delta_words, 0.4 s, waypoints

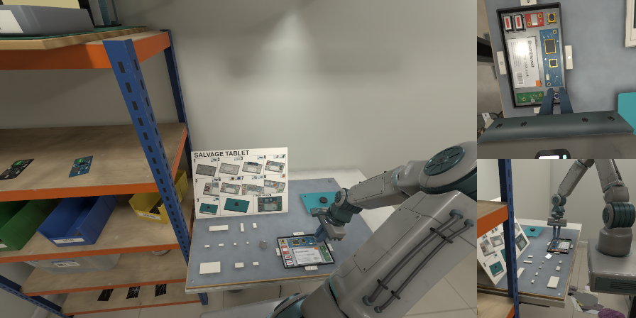R 320 696 397, -20 98 -1, -9 0 100, 11. Base. Camera 731, 0 61 80, 100 0 0

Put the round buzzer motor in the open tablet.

R down 3 tipaway 0 close 2 B500500500
